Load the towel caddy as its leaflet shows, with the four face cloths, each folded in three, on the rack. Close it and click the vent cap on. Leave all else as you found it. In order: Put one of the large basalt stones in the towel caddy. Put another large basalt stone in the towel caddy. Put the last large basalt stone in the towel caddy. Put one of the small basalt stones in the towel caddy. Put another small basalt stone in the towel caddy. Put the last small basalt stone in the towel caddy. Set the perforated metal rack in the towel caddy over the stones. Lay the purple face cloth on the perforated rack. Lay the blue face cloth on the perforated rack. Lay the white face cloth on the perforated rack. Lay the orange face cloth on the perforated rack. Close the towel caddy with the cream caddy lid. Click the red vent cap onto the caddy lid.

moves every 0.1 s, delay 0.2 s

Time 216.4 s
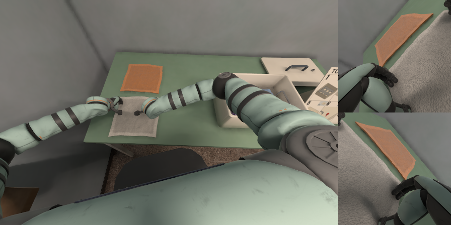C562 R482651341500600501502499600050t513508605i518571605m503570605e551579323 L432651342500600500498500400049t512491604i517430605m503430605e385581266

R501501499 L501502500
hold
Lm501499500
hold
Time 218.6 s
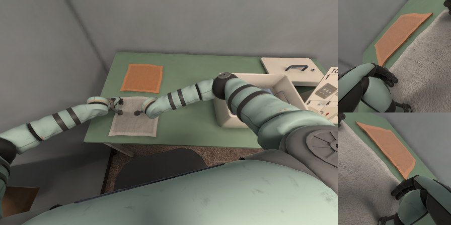C562 R482651341500600501502499600044t513510605i518566605m503567605e551580323 L432651342500600500498500400045t513490604i518433605m504432605e385582266

R501501499 Li500505500
Rt500504500i500496500m500496500 L500501499t500496500m500504500
Rt500505500i500496500m500496500 Lt500496500i500504500m500504500
Ri500496500m500496500 Lt500496500i500504500m500504500
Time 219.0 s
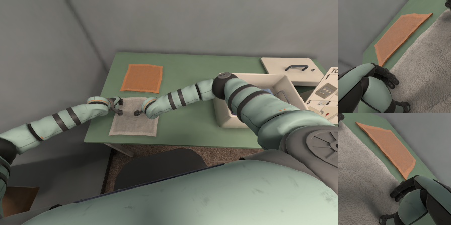C562 R482651341500600501502499600037t512513605i518562605m503563605e551580323 L432651342500600500498500400036t513487604i518438605m504437605e385582266

R501502499t500505500i500496501m500496501 Lt500495500i500504500m500504500
Rt500505500i500496500m500496501 Lt500495500i500504500m500504500
Rt500505500i500495500m500496501 Lt500495500i500504500m500504501
Rt501505500i500494500m500495500 Lt500495500i500504500m500504501
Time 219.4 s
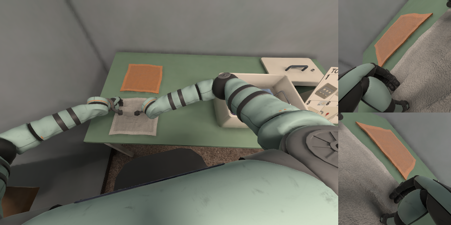C562 R482651341500600501502499600029t512516605i518558606m503558605e551580323 L432651342500600500498500400029t513483605i518442605m504442605e385582266

Rt501506500i500495500m500495500 Lt500495500i500504500m500504500
Ri500495500m500495500 Lt500495500i500504500m500505500
Rt500506500i500494500m500496501 Lt500495500i500504500m500505500
Rt500506500i500494500m500496501 Lt500495500i500504500m500504500
